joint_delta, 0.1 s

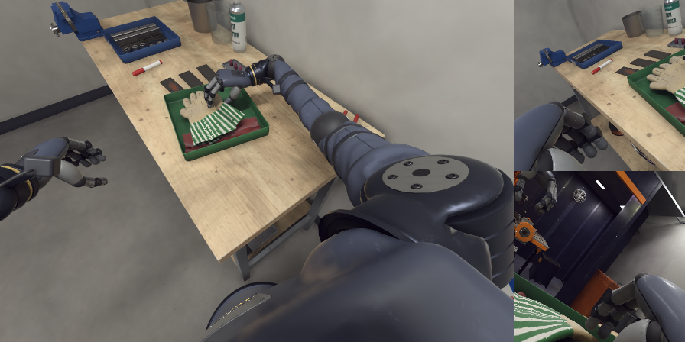R joints 49 34 -18 44 115 -85 -87, 643 -278 76, 21 64 -74, 23 70 68, 21, tips 16 23 124, 24 60 125, 6 59 124, -10 44 56, -22 42 50. L joints 101 49 -106 127 -138 47 -90, 510 61 159, 14 -36 -92, -94 25 -24, 36, tips 15 -21 124, 21 -73 126, 4 -73 125, -13 -73 122, -28 -75 109. Torso joints 726. Camera 107 -43 526, 45 -34 -82, -61 -80 0

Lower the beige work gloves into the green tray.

R507502492478486493483485t502533488i497484494m499484491r500500500l501500500 L500500500500500500500499t500500500i500500500m500499500r500500500
